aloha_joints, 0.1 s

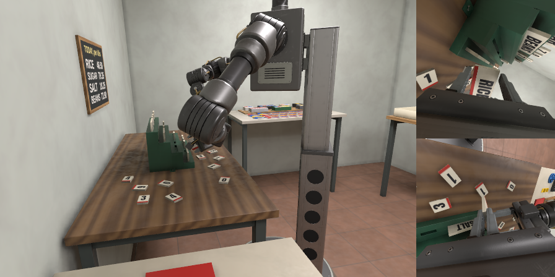R joints 75 8 -97 103 -58 -1 136, 359 69 147, -27 42 -87, -64 59 49, 7. L joints 27 54 -92 129 27 -33 -43, 388 142 115, 64 -59 -49, 50 -17 85, 62. Torso joints 841. Base. Camera -50 1133 419, 34 -91 -25, -94 -34 -4
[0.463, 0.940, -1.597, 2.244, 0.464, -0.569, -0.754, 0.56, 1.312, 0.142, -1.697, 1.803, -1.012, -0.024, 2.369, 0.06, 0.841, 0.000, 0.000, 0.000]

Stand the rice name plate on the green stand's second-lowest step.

[0.456, 0.954, -1.597, 2.260, 0.470, -0.566, -0.763, 0.56, 1.312, 0.143, -1.697, 1.804, -1.012, -0.025, 2.369, 0.00, 0.841, 0.000, 0.000, 0.000]
